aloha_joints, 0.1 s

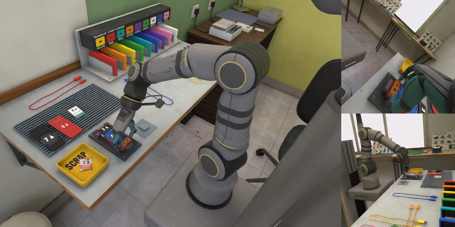R joints 17 0 12 126 40 69 -112, 337 82 30, -9 0 -100, 1 100 0, 26, tips 13 13 91, 13 65 92, 5 37 60. Torso joints 445. Base. Camera 10 416 586, 35 -65 -67, -82 -56 11
[0.296, -0.004, 0.213, 2.191, 0.697, 1.199, -1.956, 0.32, 0.013, 0.013, 0.091, 0.013, 0.065, 0.092, 0.005, 0.037, 0.060, 0.445, 0.000, 0.000, 0.000]

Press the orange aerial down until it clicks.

[0.313, -0.011, 0.194, 2.178, 0.682, 1.233, -1.968, 0.32, 0.013, 0.013, 0.091, 0.013, 0.066, 0.092, 0.005, 0.037, 0.062, 0.445, 0.000, 0.000, 0.000]
